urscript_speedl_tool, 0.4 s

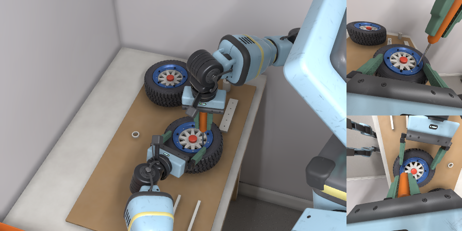R 50 893 783, -1 100 -1, -98 0 19, 22. L -3 980 787, 52 27 81, 84 0 -54, 110. Base. Camera 1078, -3 74 68, 100 4 0

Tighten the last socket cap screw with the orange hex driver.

speedl(in_tool([-0.001, -0.001, 0.001, 0.00, 0.00, -2.19]), a=5) # right
rq_move(226) # right
speedl(in_tool([0.000, 0.000, 0.000, 0.00, 0.00, 0.00]), a=5) # left
rq_move(1) # left
set_base([0.000, 0.000, 0.000])
